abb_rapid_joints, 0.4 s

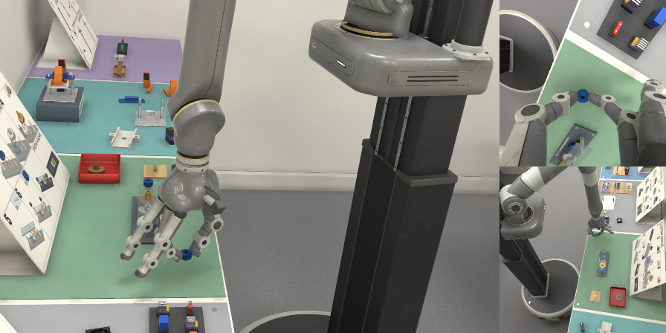R joints -20 58 -1 116 6 6 -4, 463 142 824, 1 0 -100, 97 25 1, 16, tips 0 -20 175, 30 107 171, 0 19 177, -30 108 170. Torso joints 935. Camera 749 1143 1502, -33 -84 -43, -94 33 10
MoveAbsJ [-20.1,58.5,-0.7,116.4,6.3,5.5,-4.0], vmax, fine, tool0;
g_MoveTo 15.8;
Set_thumb [0.0,-20.4,175.2];
Set_index [30.3,106.7,171.1];
Set_middle [0.0,18.7,177.3];
Set_ring [-30.3,108.3,169.7];
Set_torso [934.8];

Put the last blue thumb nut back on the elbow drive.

MoveAbsJ [-12.5,53.3,2.8,118.8,-17.1,9.5,-30.0], vmax, fine, tool0;
g_MoveTo 1.3;
Set_thumb [0.0,-10.7,171.5];
Set_index [30.3,108.1,169.9];
Set_middle [0.0,3.0,171.6];
Set_ring [-30.3,100.0,174.4];
